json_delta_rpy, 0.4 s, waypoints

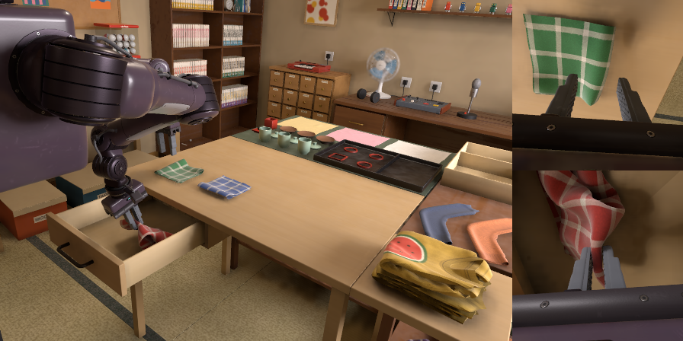R 356 97 748, 31 0 -95, -95 0 -31, 12. L 624 267 858, 7 -7 -100, -3 100 -7, 46. Base. Camera -197 -714 1332, 75 54 -39, 60 -80 6

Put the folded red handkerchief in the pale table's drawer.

{"right": {"position": {"x": -52.5, "y": 10.7, "z": -43.9}, "rotation": {"roll": -0.4, "pitch": 8.5, "yaw": 0.1}, "grip": 0.06}, "left": {"position": {"x": 0.2, "y": -0.2, "z": 0.0}}}
